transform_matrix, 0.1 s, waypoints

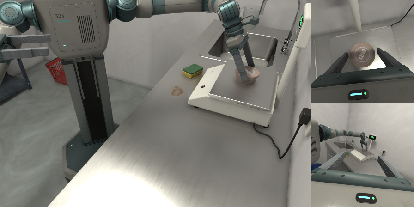R 442 -101 1253, 1 100 -7, 99 0 10, 128. L 528 646 1060, 37 32 -87, 67 -74 1, 115. Camera 1230 5 1571, -75 25 -62, 32 95 0
right matrix: -0.102 0.995 0.010 0.442 0.072 -0.002 0.997 -0.101 0.992 0.102 -0.072 1.253; gripper: 0.128
left matrix: 0.645 0.669 0.368 0.528 0.589 -0.743 0.319 0.646 0.487 0.011 -0.873 1.060; gripper: 0.115

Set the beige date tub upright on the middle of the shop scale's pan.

right matrix: -0.103 0.995 0.010 0.442 0.071 -0.003 0.997 -0.102 0.992 0.104 -0.071 1.253
left matrix: 0.649 0.664 0.371 0.527 0.586 -0.747 0.313 0.645 0.486 0.014 -0.874 1.063; gripper: 0.128
